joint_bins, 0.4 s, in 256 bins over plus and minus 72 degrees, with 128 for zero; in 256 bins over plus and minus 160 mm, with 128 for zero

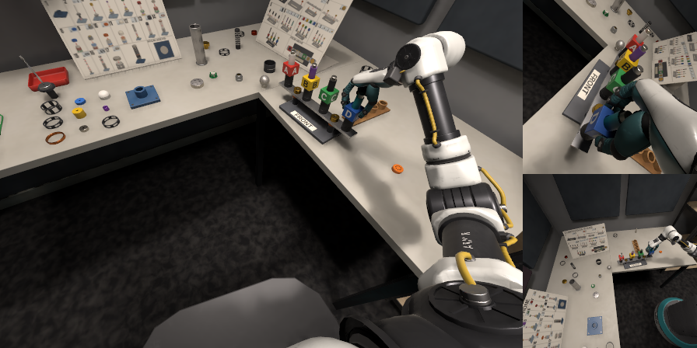R joints 39 53 95 64 -89 -11, 536 -464 143, 0 1 -100, 95 32 0, 38, tips 15 18 124, 23 71 125, 6 71 125, -10 42 56, -22 42 51. Torso joints 255. Base. Head -18 48. Camera 120 -30 542, 55 -20 -81, -31 -95 3

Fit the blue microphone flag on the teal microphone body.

128 128 128 128 128 128 165 127 118 128 128 140 128 128 141 128 128 126 130 128 126 131 128 128 128 128 128 128
